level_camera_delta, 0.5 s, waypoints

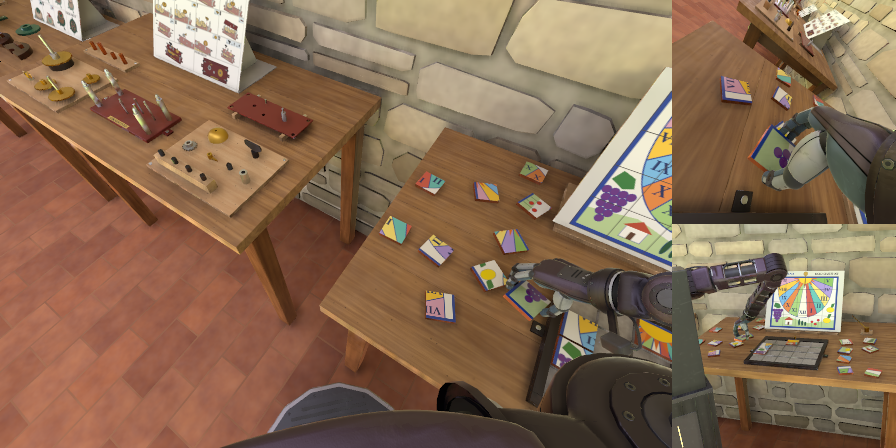R 346 522 197, 0 100 0, -58 0 82, 52, tips 13 8 104, 20 73 105, 5 72 105, -8 36 48, -18 35 44. Base. Camera 1431, 0 83 56, 100 0 0

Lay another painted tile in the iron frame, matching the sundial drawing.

R528504388500467500485t500508499i500497500m500495500r500500499l501499500 B500500500
